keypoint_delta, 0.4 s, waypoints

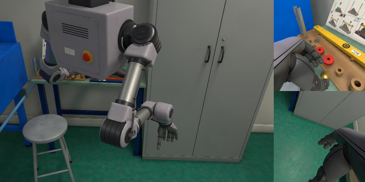R 163 844 923, -7 96 -29, 43 29 86, 96, tips 15 -12 123, 26 105 124, 5 106 125, -16 106 122, -40 102 103. L -443 839 1628, 13 88 45, 96 0 -27, 37, tips 15 -21 124, 23 -72 125, 5 -73 125, -11 -40 66, -27 -37 59. Base. Camera 1691, 2 51 86, 100 -4 0

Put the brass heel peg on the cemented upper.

R500500500t500500500i500500500 L502531506t500500500i500500500m500499500r500500500l500500499 B500500500
